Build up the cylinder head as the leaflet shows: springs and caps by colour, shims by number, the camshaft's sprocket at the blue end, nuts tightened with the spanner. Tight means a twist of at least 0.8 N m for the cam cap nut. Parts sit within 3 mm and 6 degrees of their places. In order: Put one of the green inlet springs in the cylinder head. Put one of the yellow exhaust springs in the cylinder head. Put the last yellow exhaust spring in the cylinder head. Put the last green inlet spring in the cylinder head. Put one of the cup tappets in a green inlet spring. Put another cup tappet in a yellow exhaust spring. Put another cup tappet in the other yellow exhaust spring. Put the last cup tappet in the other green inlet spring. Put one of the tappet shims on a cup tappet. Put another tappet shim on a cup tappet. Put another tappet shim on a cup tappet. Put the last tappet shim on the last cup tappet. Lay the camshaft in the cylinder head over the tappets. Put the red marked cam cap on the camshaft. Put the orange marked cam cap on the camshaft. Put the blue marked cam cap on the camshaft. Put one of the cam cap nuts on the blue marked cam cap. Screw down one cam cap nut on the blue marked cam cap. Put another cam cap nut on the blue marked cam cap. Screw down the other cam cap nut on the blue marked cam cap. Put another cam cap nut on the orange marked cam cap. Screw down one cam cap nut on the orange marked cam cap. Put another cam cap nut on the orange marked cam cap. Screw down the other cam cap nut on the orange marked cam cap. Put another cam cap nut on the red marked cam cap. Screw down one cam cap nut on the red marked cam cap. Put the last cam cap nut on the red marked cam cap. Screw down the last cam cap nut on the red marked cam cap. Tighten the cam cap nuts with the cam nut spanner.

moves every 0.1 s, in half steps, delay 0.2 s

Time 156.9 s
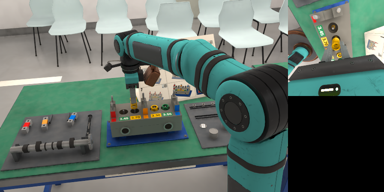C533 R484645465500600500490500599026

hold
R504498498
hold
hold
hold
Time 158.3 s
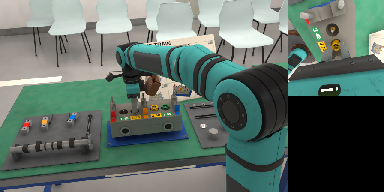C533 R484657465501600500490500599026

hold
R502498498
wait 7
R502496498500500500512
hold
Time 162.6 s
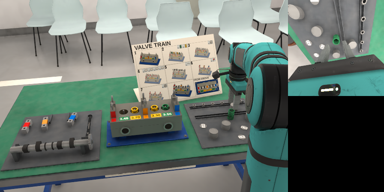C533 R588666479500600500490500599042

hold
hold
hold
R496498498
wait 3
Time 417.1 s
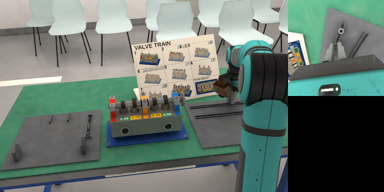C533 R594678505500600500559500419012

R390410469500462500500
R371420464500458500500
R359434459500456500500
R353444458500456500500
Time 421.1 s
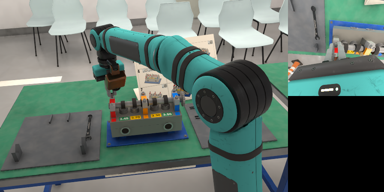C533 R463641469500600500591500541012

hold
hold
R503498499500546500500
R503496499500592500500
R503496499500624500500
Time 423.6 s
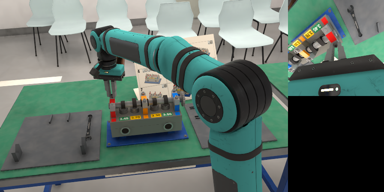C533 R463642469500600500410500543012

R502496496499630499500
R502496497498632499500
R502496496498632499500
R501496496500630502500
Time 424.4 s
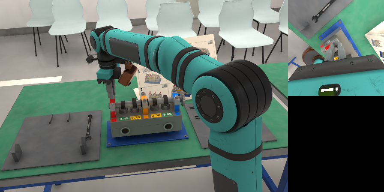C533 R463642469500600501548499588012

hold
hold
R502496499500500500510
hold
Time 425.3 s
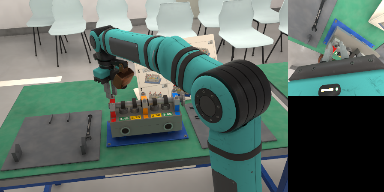C533 R463642469500600500564500577022

R500496497501380502500
R501496497501370502500
R501498498500368500500
R502498498500368500500
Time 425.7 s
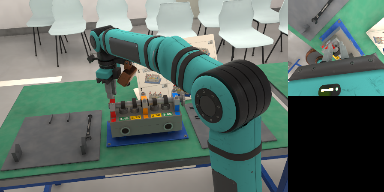C533 R463642469500600500517500599022

R502498498500366500500
R503496499502366501500
R501496498502368501500
R501496499501368501500
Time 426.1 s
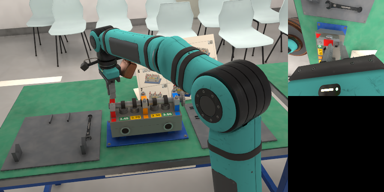C533 R463642469500600499438501579022

R501498497500368500500
R504498498500368500500
R502496498500368500500
R502496498500368500500
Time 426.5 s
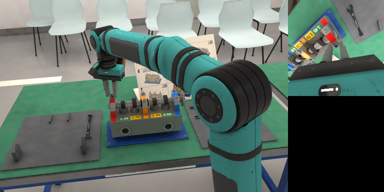C533 R463642469500600500400500508022

R502496499500368500500
R503498499500368500500
R501498498499366502500
R502498499498366501500
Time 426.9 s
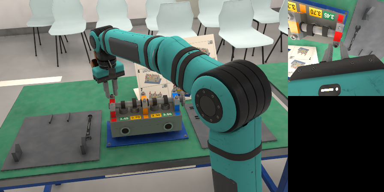C533 R463642469501600500427500432022

R503496496500368500500
R503496497501368502500
R502496498500368502500
R502498498500368500500
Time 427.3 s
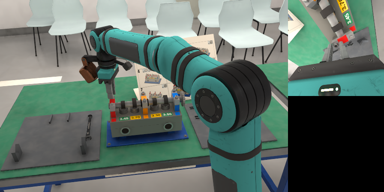C533 R463642469500600500501500400022

R501498498500368500500
R501496498500368500500
R501496499500368500500
R502496499500400500500
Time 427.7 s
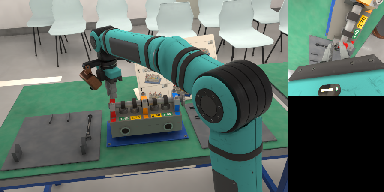C533 R463642469500600500575500434022

R501498497500444500478
hold
hold
hold
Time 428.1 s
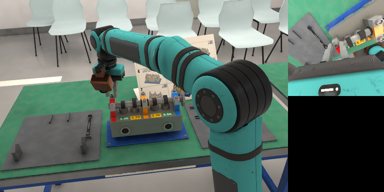C533 R463642469500600500599500483013

hold
hold
R504498497500546500500
R504498497500590500500
R503498497500622500500
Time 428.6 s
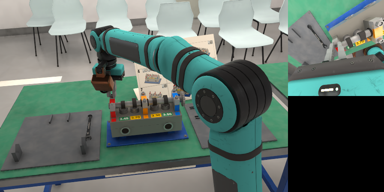C533 R463642469500600500597500477012

R504498498500630500500
R503498498500632500500
R503498497500632500500
R504498498500630500500
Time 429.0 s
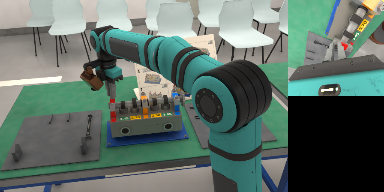C533 R463642469500600500553500415012

R503498497500630500500
R505498497500630500500
R504498498500630500500
R503498497500630500500
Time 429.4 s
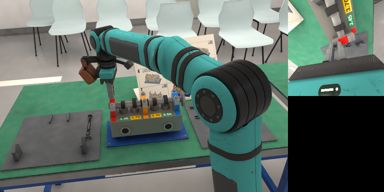C533 R463642469500600500475500403012

R505498496500630500500
R505498496500632500500
R504498495500632500500
R505498496498630499500
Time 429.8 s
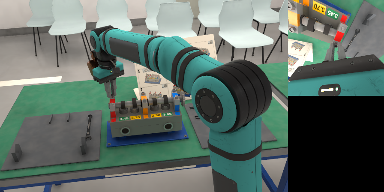C533 R463642469500600501413500451012

R504498495498630499500
R502498496498630500500
R504498496500632500500
R503498495500630500500
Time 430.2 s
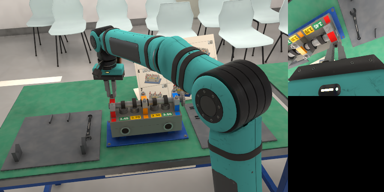C533 R463642469500600500405500530012

R503498496500630500500
R502498496497630500500
R502498497497630500500
R502498496498630499500
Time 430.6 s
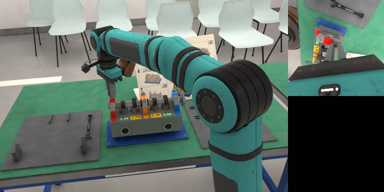C533 R463642469500600501456499590012

R503498497500630500500
R502498496500630500500
R502498498498630500500
R501498497498602501500
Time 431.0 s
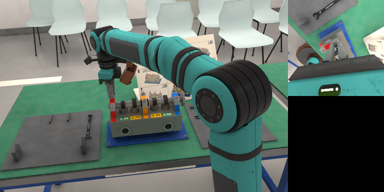C533 R463642469500600501536499593012

R502498496498558501500
hold
hold
hold
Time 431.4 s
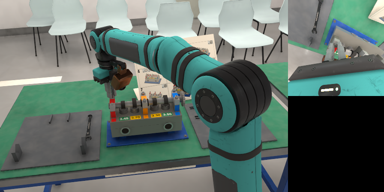C533 R463642469500600500573500568012

R503498497500498500510
hold
hold
R501496499
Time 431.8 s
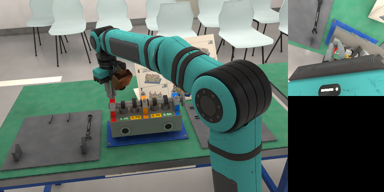C533 R463642469500600500573500568022

R501496499500490500500
R501496499500450500500
R501498499500406500500
R501498499500378500500
R502498499500368500500
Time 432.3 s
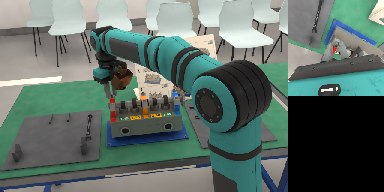C533 R463642469500600500560500580022

R501496497500368500500
R502496498500368500500
R502496498500368500500
R502498499500366500500
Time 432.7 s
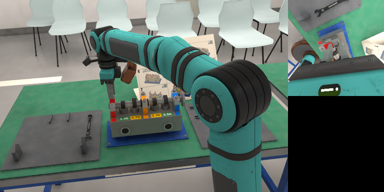C533 R463642469501600500484500599022

R503498499501366503500
R501498498502368501500
R503496498501368502500
R501496497500368500500
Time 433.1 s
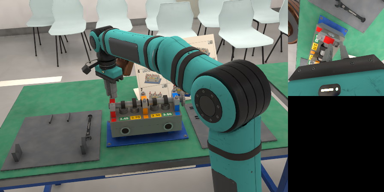C533 R463642469500600500416500554022

R501496498500368500500
R502498498500368500500
R502498498500368500500
R503496499500368500500
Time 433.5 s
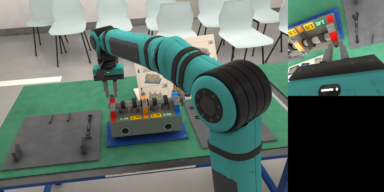C533 R463642469500600500403500475022

R501496498499366502500
R503496497499366501500
R503498498500368500500
R502498499500368500500
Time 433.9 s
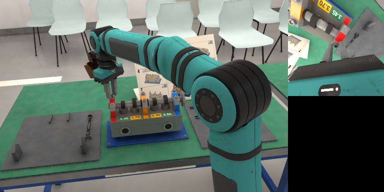C533 R463642469500600500454500411022

R502498498500368500500
R502496498500368500500
R502496499500368502500
R501496498500368500500
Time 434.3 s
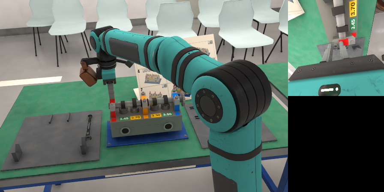C533 R463642469500600500534500406022

R501498498500372500500
R500498497500408500500
R504496498500454500478
hold
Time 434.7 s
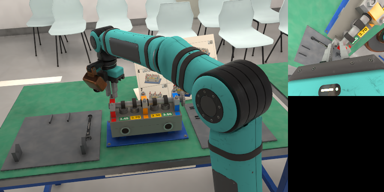C533 R463642469500600500592500460022

hold
R503496497500500500500
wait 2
R503496497500546500500
R503496497500594500500
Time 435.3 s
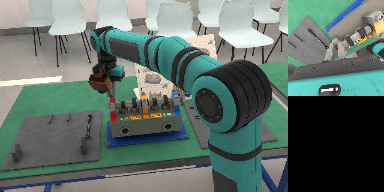C533 R463642469500600500596500471012

R503498497500626500500
R503498498500634500500
R503498497500634500500
R504498498500634500500
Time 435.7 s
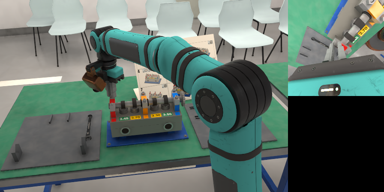C533 R463642469500600500567500426012

R503498497500634500500
R503496497500634500500
R504496496500636500500
R504496497500636500500
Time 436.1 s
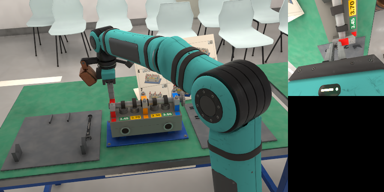C533 R463642469500600500490500400012

R503496497500634500500
R503496498500634500500
R503496497500634500500
R504496498500636500500
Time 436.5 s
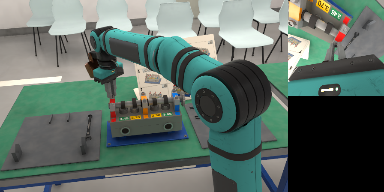C533 R463642469500600500420500440012

R503496497500634500500
R502498496500634500500
R504498496500634500500
R503498497499634498500
